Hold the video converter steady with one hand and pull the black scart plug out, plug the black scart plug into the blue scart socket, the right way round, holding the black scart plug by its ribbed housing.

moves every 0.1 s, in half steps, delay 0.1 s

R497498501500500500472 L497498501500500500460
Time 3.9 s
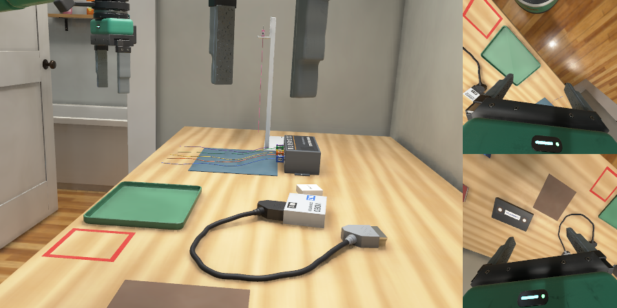C513 R506509353500600499445501583110e468468270 L442524476500600500444500583110e357479511

R500502512500504500500 L505500496499496502460
R504510525499510502500 L515504490498488503460
R512522551497520505500 L533508480495476504478
R518534580496532507500 L551512467492464507500
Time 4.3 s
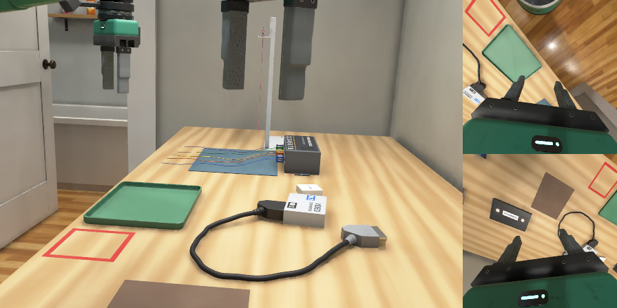C513 R507511357499600498450501586082e469468272 L445525475498600499439500579058e359479509

R523544599498540508500 L562516462491456508500
R526546606498544508500 L563518460491450508500
R525548607499548509500e529504617 L561516459489450507500
R523548608499550509500 L560516461488450505500
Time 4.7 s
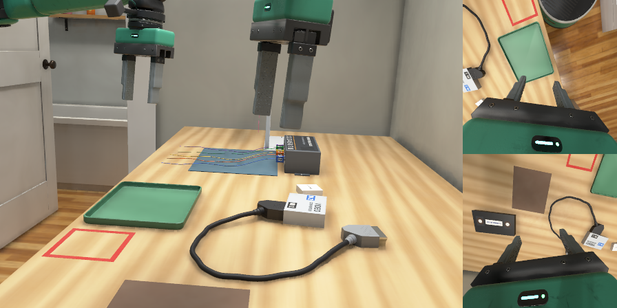C513 R513521379491600497479501598082e477467293 L459529466493599489415500553058e373482501

R524546606499552509500 L557516462486450504500e546516460
R523548604501552510500 L553516464486450504500e537514464
R523548599504554509500 L552518466486450501500e535518467
R522544594506554510500 L550518469487450499500
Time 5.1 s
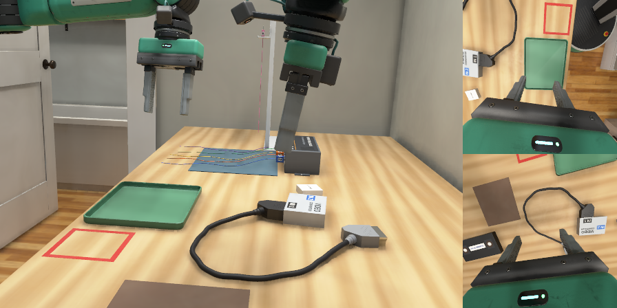C513 R519532403482598502518501598082e481471318 L473533458496597477401500517058e383485493

R519542587506554510500 L548516470485450498500
R519540583507552508500 L544516472486450496500
R518540576508552507500 L542518476486450496500
R517538570508554507500 L538516478487450495500
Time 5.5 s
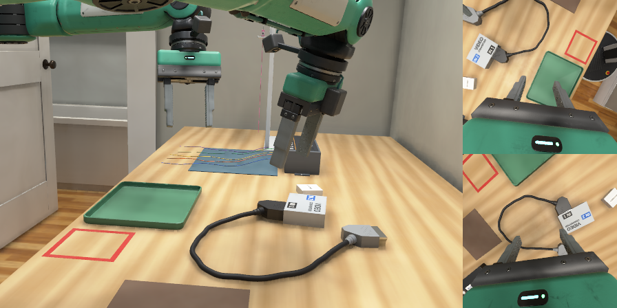C513 R524542422478596514555501583082e480480338 L484537452507594467402500478058e388490488

R517536563509554508500 L535516479486450492500
R515534557510554506500 L533516482486450492500e499516502
R515532553511554504500 L531518486487450490500
R514530548512554503500 L528518488490450489500
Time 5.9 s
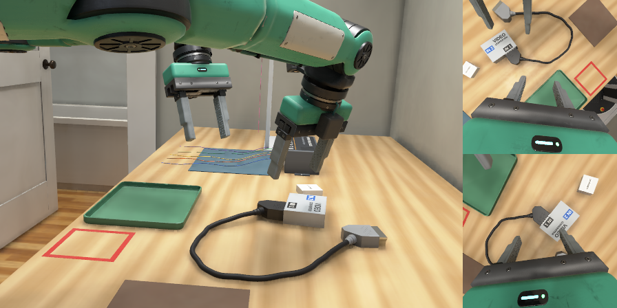C513 R528551436481594528584501554082e477488349 L492541448525590464418500443058e388494488

R513530538512554503500 L523518493490450489500
R511524532512554503500 L521516491489450487500
R509518521511544502500 L514512487493460489500e500474504
R504510509507528500500 L507508492495474493500
